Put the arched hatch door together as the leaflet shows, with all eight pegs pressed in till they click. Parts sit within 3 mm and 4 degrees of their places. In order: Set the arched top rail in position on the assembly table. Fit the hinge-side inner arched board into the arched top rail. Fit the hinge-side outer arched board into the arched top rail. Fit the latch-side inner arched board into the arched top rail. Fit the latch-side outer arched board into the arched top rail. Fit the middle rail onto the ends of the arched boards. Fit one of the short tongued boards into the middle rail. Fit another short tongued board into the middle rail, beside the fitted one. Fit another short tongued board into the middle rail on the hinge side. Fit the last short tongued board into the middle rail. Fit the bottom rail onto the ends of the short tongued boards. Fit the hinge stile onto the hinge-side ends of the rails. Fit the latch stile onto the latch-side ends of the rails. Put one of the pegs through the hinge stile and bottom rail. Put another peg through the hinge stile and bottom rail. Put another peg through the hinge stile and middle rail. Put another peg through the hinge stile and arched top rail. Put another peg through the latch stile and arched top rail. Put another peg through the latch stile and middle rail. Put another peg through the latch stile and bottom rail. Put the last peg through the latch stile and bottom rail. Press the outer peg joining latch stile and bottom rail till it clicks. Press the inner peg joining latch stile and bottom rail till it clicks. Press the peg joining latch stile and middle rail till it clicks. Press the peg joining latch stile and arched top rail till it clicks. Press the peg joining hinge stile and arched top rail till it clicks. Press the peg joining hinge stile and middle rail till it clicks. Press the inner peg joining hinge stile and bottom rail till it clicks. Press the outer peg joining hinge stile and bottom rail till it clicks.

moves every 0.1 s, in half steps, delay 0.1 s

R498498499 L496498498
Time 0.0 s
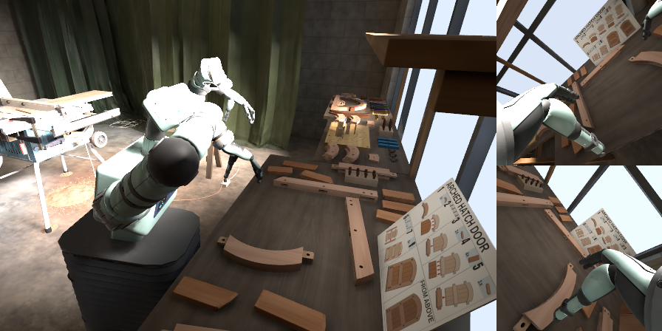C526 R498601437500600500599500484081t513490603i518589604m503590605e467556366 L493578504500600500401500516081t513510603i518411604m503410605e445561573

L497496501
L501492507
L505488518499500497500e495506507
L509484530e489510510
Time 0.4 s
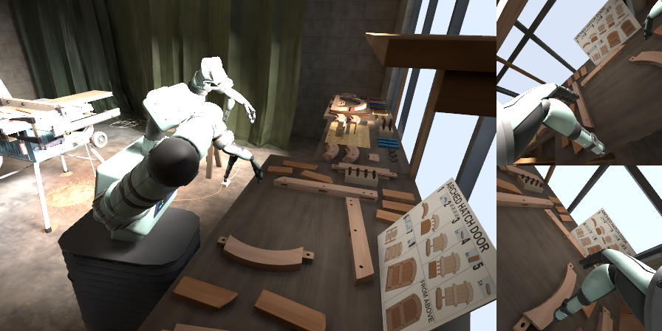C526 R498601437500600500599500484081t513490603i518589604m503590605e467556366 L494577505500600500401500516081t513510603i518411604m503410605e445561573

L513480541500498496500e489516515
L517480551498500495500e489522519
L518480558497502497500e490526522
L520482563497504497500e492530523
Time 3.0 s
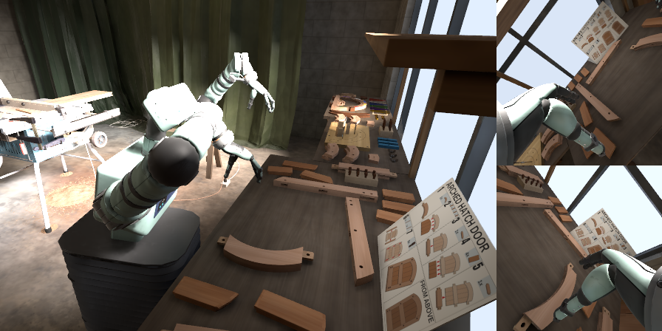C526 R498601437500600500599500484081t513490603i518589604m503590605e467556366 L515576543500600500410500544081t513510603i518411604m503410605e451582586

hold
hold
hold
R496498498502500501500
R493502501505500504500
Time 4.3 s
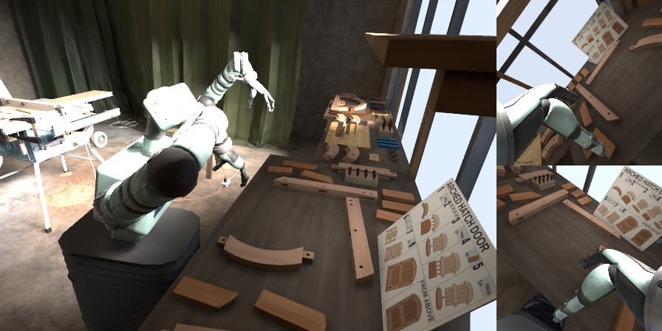C526 R486606449469585543588542479081t513490603i518589604m503590605e467560362 L514576543500600500410500544081t513510603i518411604m503410605e451582586

R451470553562540568500e500524476
R459450554564548578500e499524473
R473432552566556588500e497526472
R492418542567562597500e495528472
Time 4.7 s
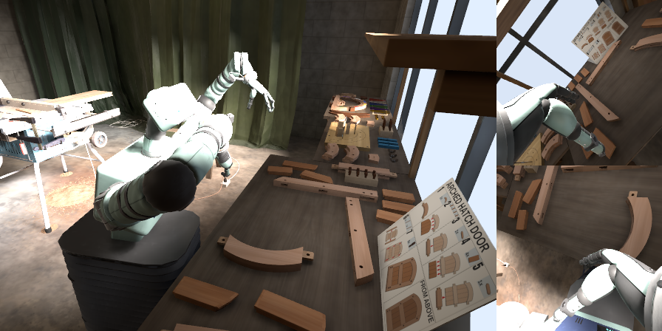C526 R476596463459533585546588488081t513490603i518589604m503590605e466564357 L514576543500600500410500544081t513510603i518411604m503410605e451582586

R520408528565566607500e494528469
R547406512565570616500e493530471
R573416493562574623500e491530470
R598436471560574629500e491532470
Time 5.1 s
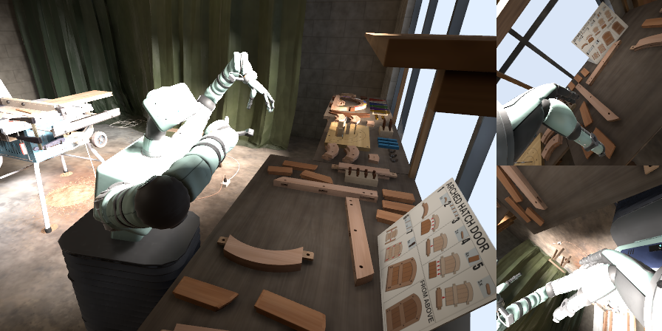C526 R485575469510470595470590531081t513490603i518589604m503590605e464569351 L514576543500600500410500544081t513510603i518411604m503410605e451582586

R614460449561574629500e490532472
R617490431561574631500
R613522416559572630500
R600550406557572625500
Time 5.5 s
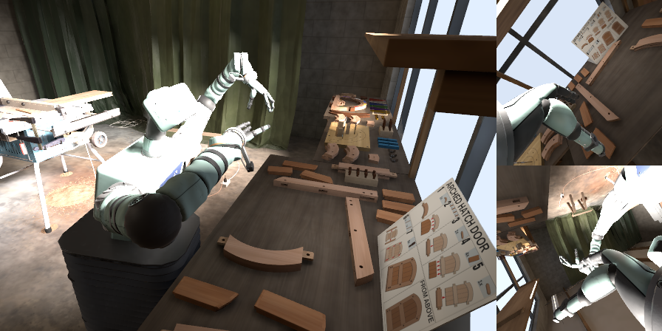C526 R512570456583485554448514584081t513490603i518589604m503590605e462574346 L514576543500600500410500544081t513510603i518411604m503410605e451582586

R578574401553572619500e486522481
R554590401547572612500e488522482
R529600404541570605500e487520484
R506602411537566595500e488516488
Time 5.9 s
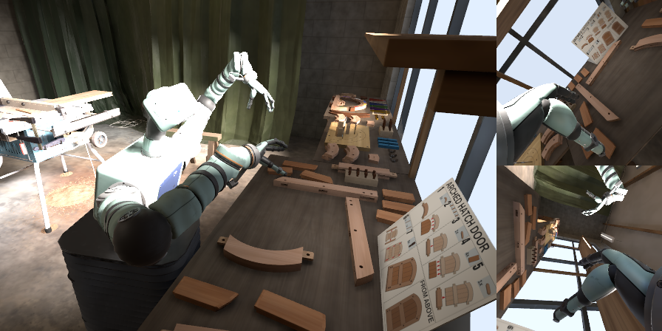C526 R528590433584552512514457589081t513490603i518589604m503590605e458579341 L514576543500600500410500544081t513510603i518411604m503410605e451582586

R488598418530564585500e488514488
R475586428524560576500e490512489
R464574438519554567500e491510492
R459562449514546558500e493508495
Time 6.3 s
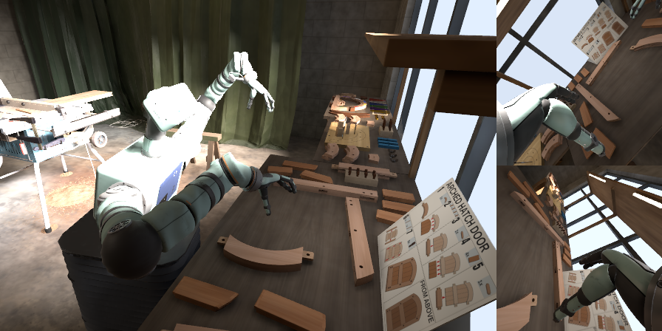C526 R524612416540592499575468558081t513490603i518589604m503590605e454582337 L514576543500600500410500544081t513510603i518411604m503410605e451582586

R459550458509538550500e493504495
R463538469505530539500e497504497
R471526476503524528500e499506497
R479516484503516519500e499506497
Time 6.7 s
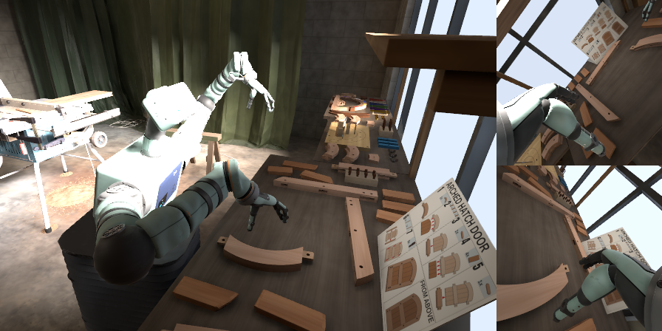C526 R515623408507600500594494534081t513490603i518589604m503590605e452583336 L514576543500600500410500544081t513510603i518411604m503410605e451581586

R487508490500508511500
hold
hold
R497496501500500500500
hold
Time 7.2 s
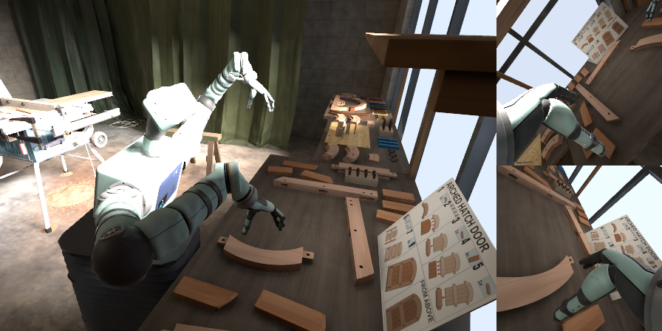C526 R512625406500600500596500528081t513490603i518589604m503590605e452584335 L514576543500600500410500544081t513510603i518411604m503410605e451581586

R498498499500498500500t500503501i500497501m500497500
R499504502500488500500t500505501i500495501m500495500
R498510504500476500500m500495500
R498518506500458500500t500507502i500495501
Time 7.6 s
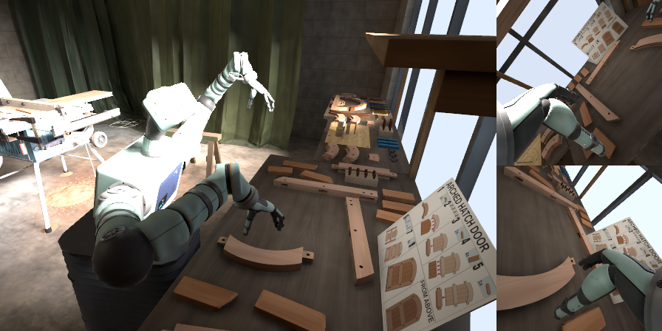C526 R513626407500600500594500535080t513493604i518585605m503586605e452584335 L514576543500600500410500544081t513510603i518411604m503410605e451581586

R499526508501444498500t500517502i500489501m500494500
R500530511503440499500t500500499i500500499m500499500
R500530511502438501500t500495499i500504499
R498532510500438500500
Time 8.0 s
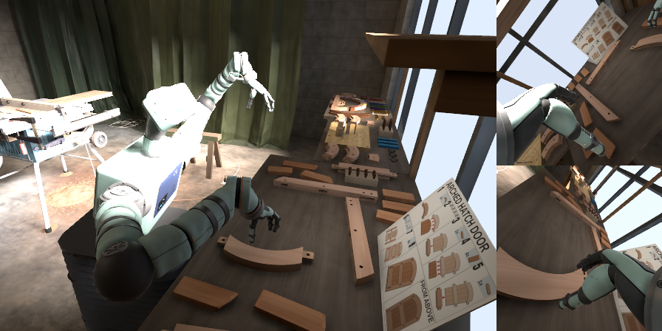C526 R513632409500600500572500569067t513501605i518579606m503582605e452590334 L514576542500600500410500544081t513510603i518411604m503410605e451581586

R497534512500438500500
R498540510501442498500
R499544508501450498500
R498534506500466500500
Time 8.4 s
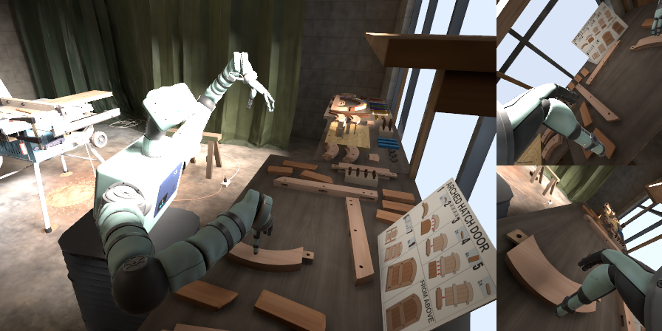C526 R513641411500600501535499594077t513495605i518584605m503583605e457598334 L514576543500600500410500544081t513510603i518411604m503410605e451581586

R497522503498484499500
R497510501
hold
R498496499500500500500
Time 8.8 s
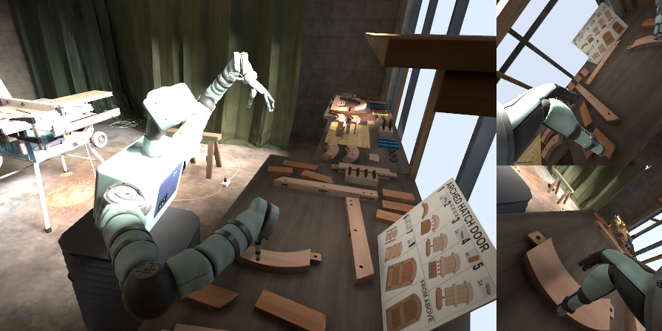C526 R513646412500600500524500597077t513495605i518584605m503583605e460603336 L514576543500600500410500544081t513510603i518411604m503410605e451581586

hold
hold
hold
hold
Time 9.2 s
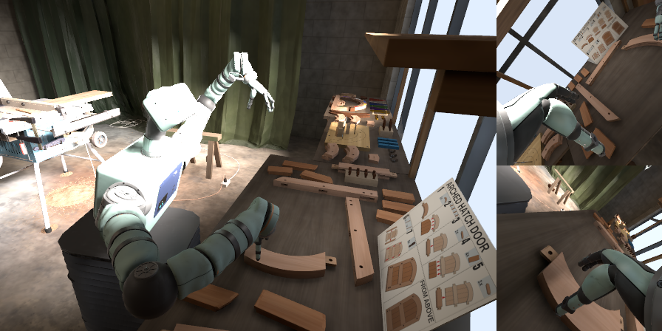C526 R513646412500600500524500597077t513495605i518584605m503583605e460603336 L514576543500600500410500544081t513510603i518411604m503410605e451581586

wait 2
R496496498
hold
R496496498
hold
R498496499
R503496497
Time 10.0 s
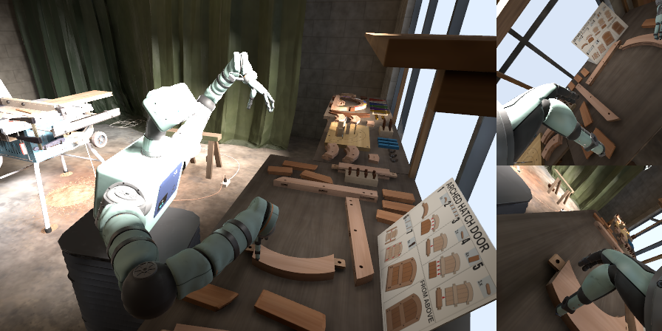C526 R512645412500600500524500597076t513495605i518584605m503583605e459602335 L514576543500600500410500544081t513510603i518411604m503410605e451581586

R521488492
R547482483500498500500
R578478471
R596482465499498497500
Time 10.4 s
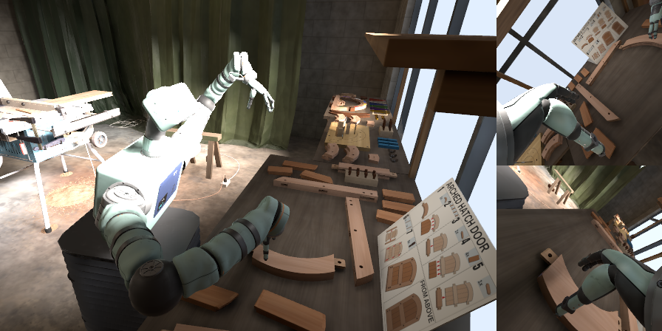C526 R523642408499600500523500597076t513495605i518584605m503583605e464603339 L514576543500600500410500544081t513510603i518411604m503410605e451581586

R576500472e539508530
R545516482
R519514491
R503508497
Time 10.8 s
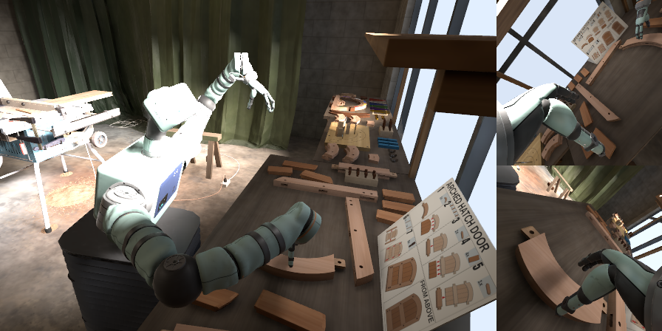C526 R535644404500600500522500598076t513495605i518584605m503583605e470605343 L514576543500600500410500544081t513510603i518411604m503410605e451582586

R498504499
R497500501500500500500
hold
hold
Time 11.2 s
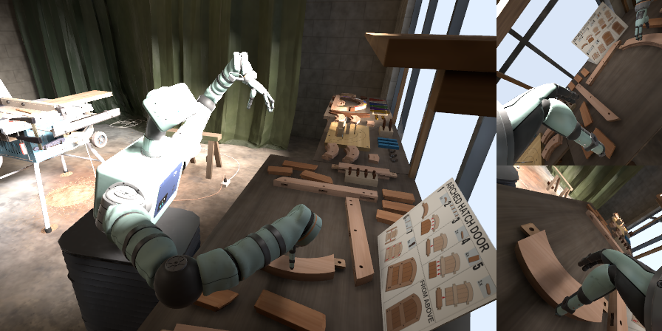C526 R535645404500600500522500598076t513495605i518584605m503583605e470606343 L514576543500600500410500544081t513510603i518411604m503410605e451582586

hold
R496510500
R496526500t500501500i500496500m500497500
R497542501t500504500i500494500m500495500
R498552499i500495500m500495500
